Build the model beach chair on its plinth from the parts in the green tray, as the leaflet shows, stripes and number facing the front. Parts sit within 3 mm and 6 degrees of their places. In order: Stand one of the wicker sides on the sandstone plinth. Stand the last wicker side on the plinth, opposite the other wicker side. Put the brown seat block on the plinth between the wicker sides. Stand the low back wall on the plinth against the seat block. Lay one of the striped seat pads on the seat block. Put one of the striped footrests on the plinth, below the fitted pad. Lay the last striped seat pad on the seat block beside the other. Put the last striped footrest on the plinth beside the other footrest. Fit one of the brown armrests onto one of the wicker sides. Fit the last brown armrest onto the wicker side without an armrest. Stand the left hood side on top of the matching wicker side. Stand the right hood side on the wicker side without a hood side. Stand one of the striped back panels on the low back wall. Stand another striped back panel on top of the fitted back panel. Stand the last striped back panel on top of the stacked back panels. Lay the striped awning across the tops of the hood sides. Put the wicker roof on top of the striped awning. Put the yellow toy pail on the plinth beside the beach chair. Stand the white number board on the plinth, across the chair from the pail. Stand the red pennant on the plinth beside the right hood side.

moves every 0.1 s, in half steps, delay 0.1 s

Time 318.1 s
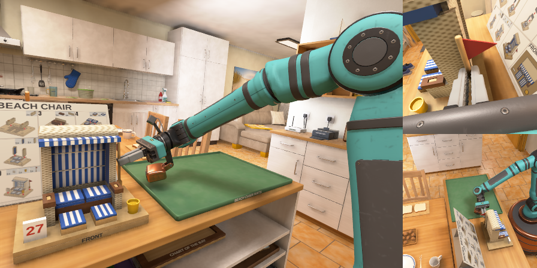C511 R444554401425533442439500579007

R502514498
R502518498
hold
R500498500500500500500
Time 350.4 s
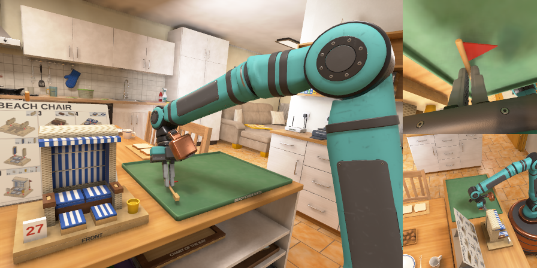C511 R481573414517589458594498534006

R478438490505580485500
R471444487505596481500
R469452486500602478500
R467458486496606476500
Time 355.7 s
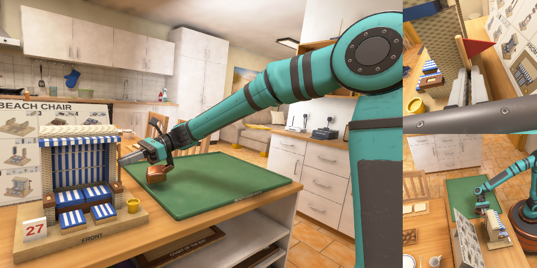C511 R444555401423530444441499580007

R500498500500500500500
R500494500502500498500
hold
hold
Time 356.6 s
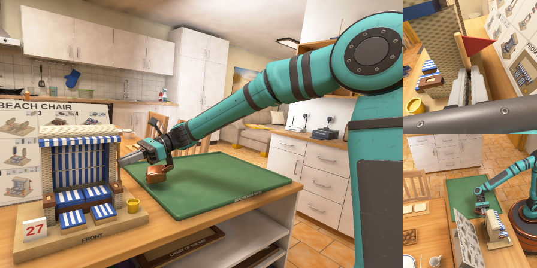C511 R444554401424532444441499580007

R502486498
hold
hold
R502494500
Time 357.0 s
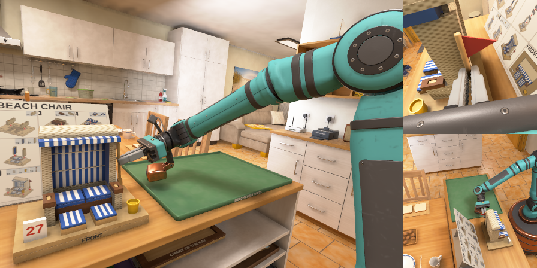C511 R444553401424533444441499580007

hold
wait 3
R504500497498500502500
R504504499
R504508499
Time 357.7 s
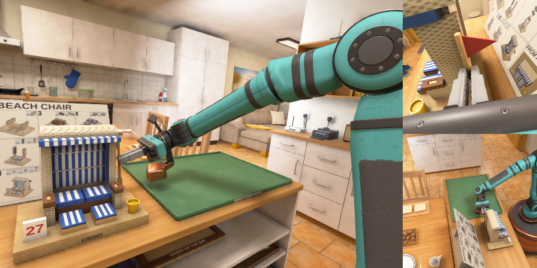C511 R444553401424532444441499580007

R502512500
R502512498
R502514498
R502512498
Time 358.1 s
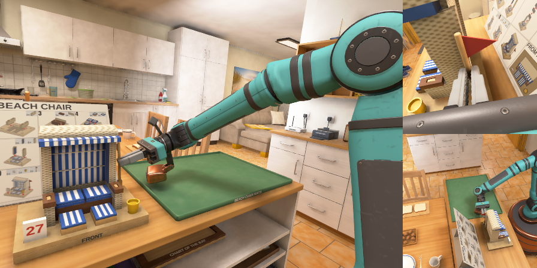C511 R444555401423531444441499580007

R502514500
R502518500
R500520500
R500498500500500500500
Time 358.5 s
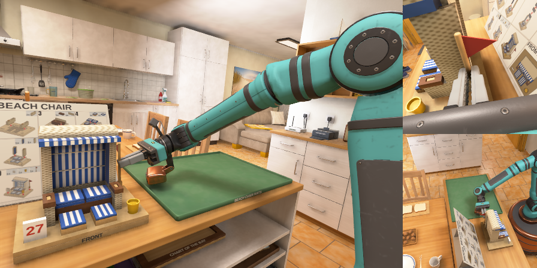C511 R444555401423529444441498580007

R500496498502500498500
R502494498
hold
hold
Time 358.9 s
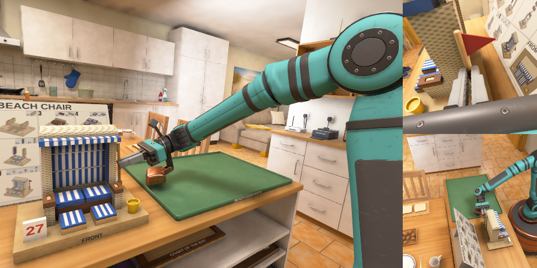C511 R444556401423531444440499580007

hold
R502492498500500498500
R502486498
R502484498
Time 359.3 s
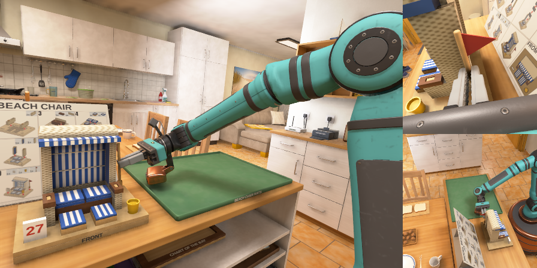C511 R444555401423531444441499580007

R502486500
R502490500
R502492500
hold
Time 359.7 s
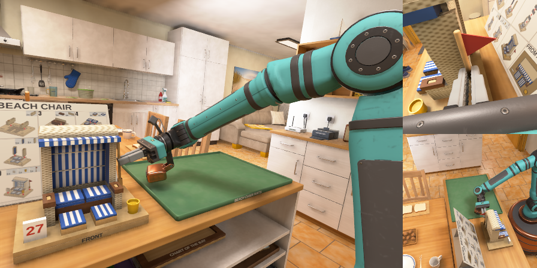C511 R444553401424531444441499580007

hold
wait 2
R502500500500500502500
R502504500499500504500
R502508500
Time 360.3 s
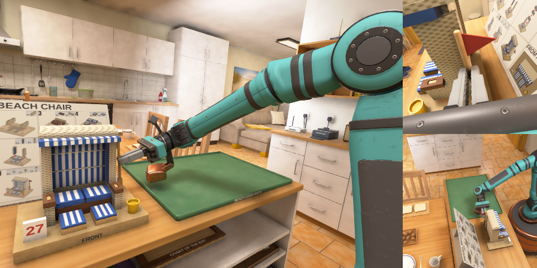C511 R444553401423531444441499580007

R502510500
R502512500
R502512500
R502514500
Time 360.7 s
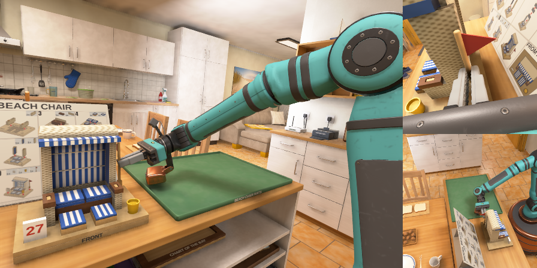C511 R444556401423529443441499580007

R502514498
R502518498
R500520498
hold
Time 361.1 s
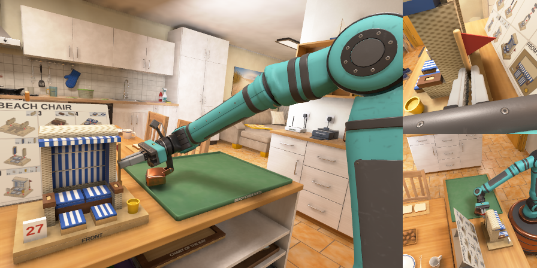C511 R444556401422528443441498580007

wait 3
R502506498
R501498496
R501490496
R501482496
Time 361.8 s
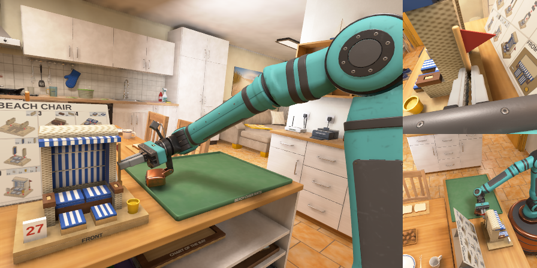C511 R444557401423528443441499580007

R504478497502500498500
R504480497
R504486497
hold
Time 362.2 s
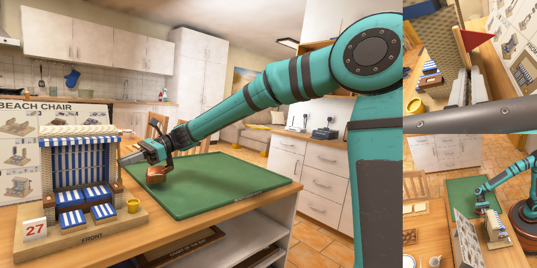C511 R444554401423530444441499580007

R502494500
hold
R502496500
hold
hold
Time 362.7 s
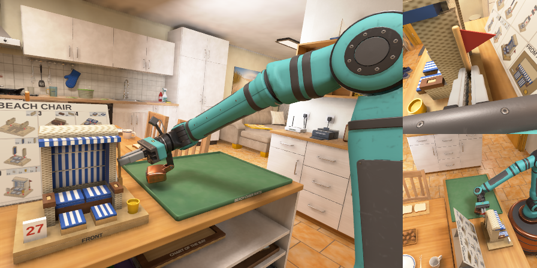C511 R444554401423530444441499580007

R504484499
R511470504
R532454518
R556448536
R579456554
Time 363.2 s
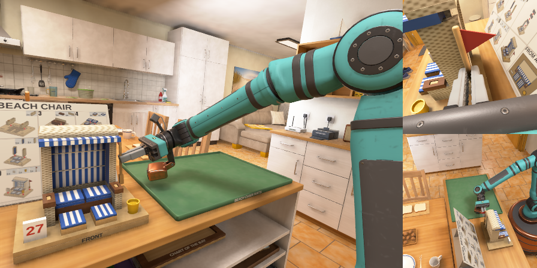C511 R447549402423530444441499581007

R593470564
R591488562
R581502554
R558512536
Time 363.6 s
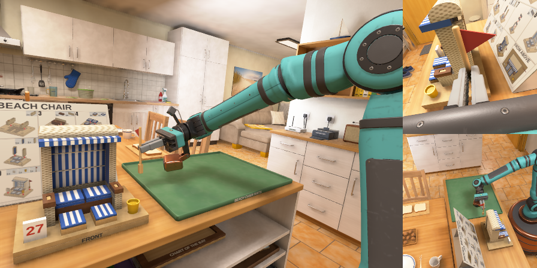C511 R462545413423530444441499581007

R535518522
R518514509
R509508504
R504502501
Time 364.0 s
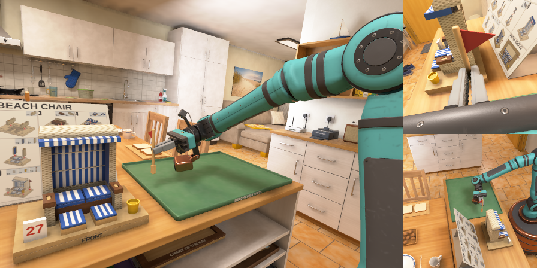C511 R466548416423530444441499580007

hold
hold
hold
R502486498
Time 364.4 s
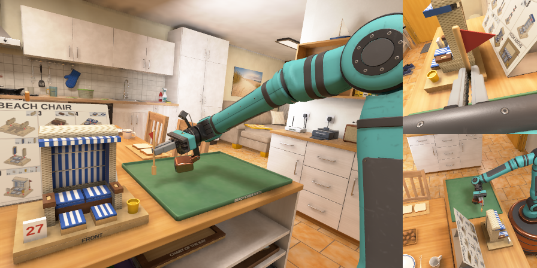C511 R466548417423530444441499580007

R504476499502500498500
R511472502508500490500
R520478506518500478500
R533494514531500460500
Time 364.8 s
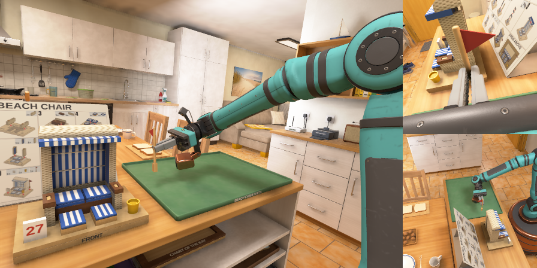C511 R467545417425535445440499580007

R545510522542500443500
R558526528552500429500
R567540534559500422500
R575550539563500415500
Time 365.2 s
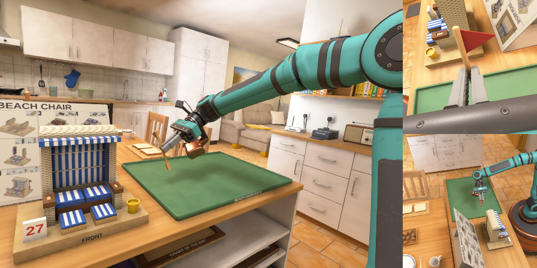C511 R475549421443571458440499580007

R577556542567500412500
R580564544567500412500
R578572544567498412500
R573584541562498419500
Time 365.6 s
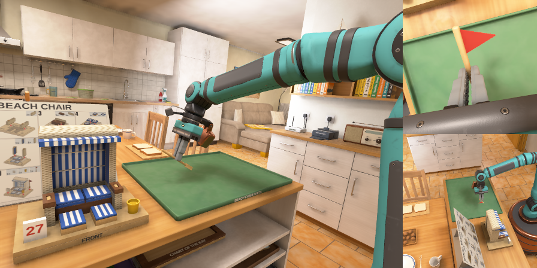C511 R488559428485598489440500580007

R564592537554498429500
R546592526539500450500
R529584515525500469500
R515566505
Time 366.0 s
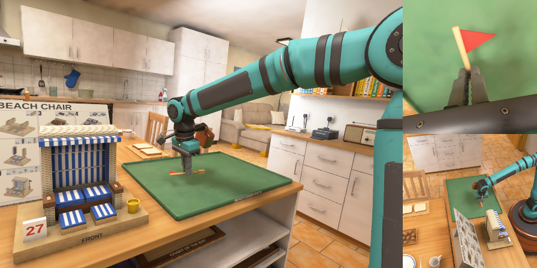C511 R496574433517598514439500580007

R508546500505500493500
R504526499
hold
hold
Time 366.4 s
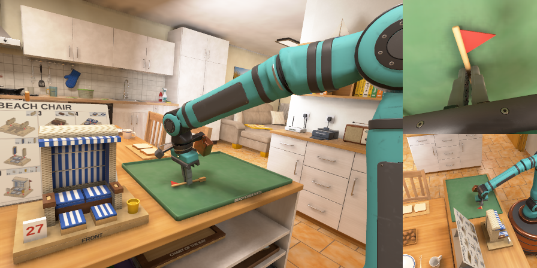C511 R496580433520597516439500579007

hold
hold
R502498498500500500510
R502498498500500500506
hold
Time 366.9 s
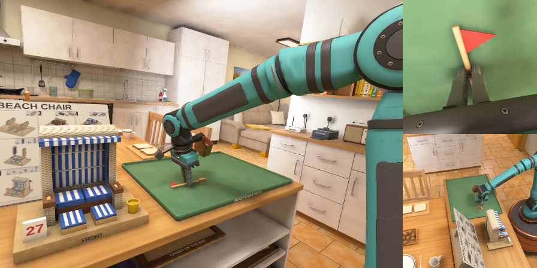C511 R496580433520597516439500579015

hold
R502488500
R502474500
R502462500504500497500
R504456499508500490500
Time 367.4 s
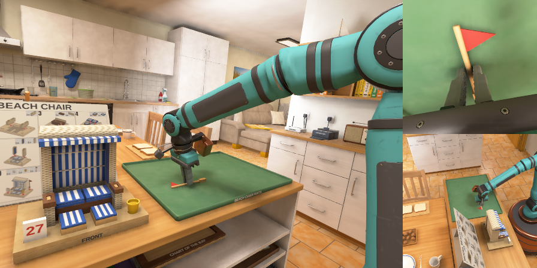C511 R496578433521597516439500580013

R504460501518500476500
R506468501531500460500
R504480501539500450500
R504490501543500445500
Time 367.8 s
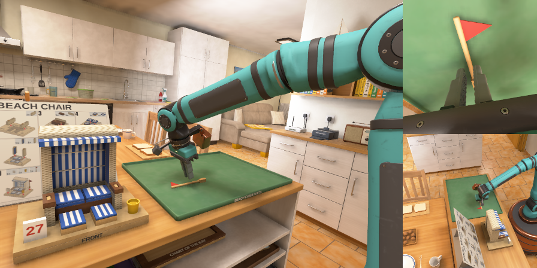C511 R497573434534591526439500579013

R504498501536500453505
R502506502528500464500
R502508500518500476500
hold
